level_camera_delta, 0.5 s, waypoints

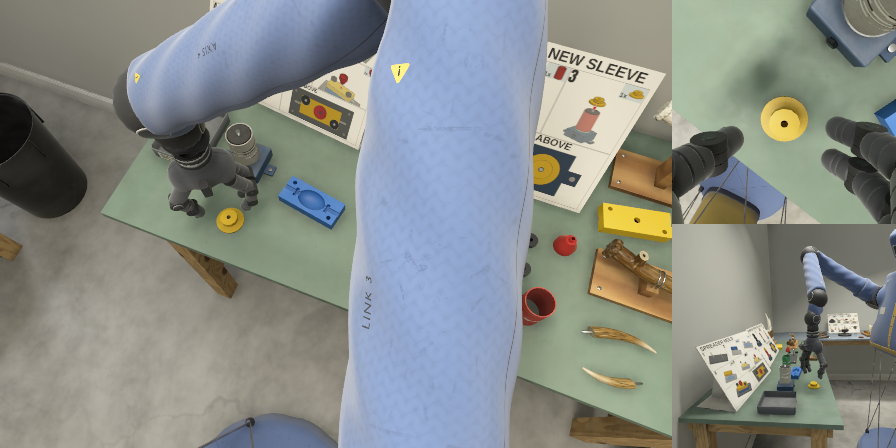R -239 821 400, 0 100 0, 95 0 30, 68, tips 0 -46 176, 15 44 178, -15 44 178. Base. Camera 901, -2 92 40, 100 2 0

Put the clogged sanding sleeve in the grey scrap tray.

R515407569500500500502t500499500i500502500m500501500 B500500500
